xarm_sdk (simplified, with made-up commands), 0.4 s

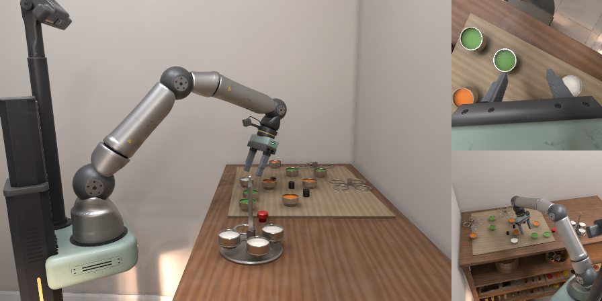R 553 -43 93, -42 -1 -91, -2 100 0, 68. Base. Camera -73 -1094 406, 44 88 -19, 89 -45 -3
arm.set_servo_cartesian([553.5, -42.9, 93.3, -180.0, -25.0, -179.0])
arm.set_gripper_position(526)
base.move(0.0, 0.0, 0.0)

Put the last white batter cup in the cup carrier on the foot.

arm.set_servo_cartesian([587.8, 39.6, 94.5, -179.9, -25.1, -166.2])
base.move(-0.1, -0.1, 0.0)
